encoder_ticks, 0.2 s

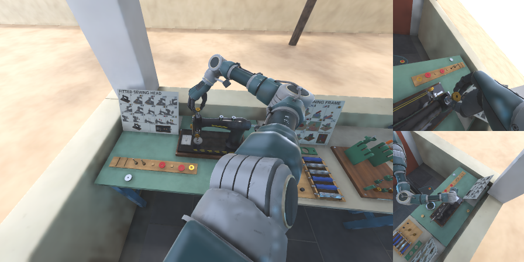R joints -35 78 38 80 116 -82 -78, 383 -524 326, 0 0 -100, 53 85 0, 18, tips 15 30 124, 24 63 125, 6 63 124, -10 43 56, -22 42 51. Torso joints 840. Base. Head -57 50. Camera 94 -72 797, 35 -53 -77, -84 -55 0
1646,2938,2482,2954,3370,1119,1157,18,15,30,124,24,63,125,6,63,124,-10,43,56,-22,42,51,840,0,0,2048,1402,2618

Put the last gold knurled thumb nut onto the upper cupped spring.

1645,2935,2472,2954,3370,1128,1151,3,17,41,121,23,57,123,6,57,122,-10,42,56,-21,41,52,840,0,0,2048,1403,2618
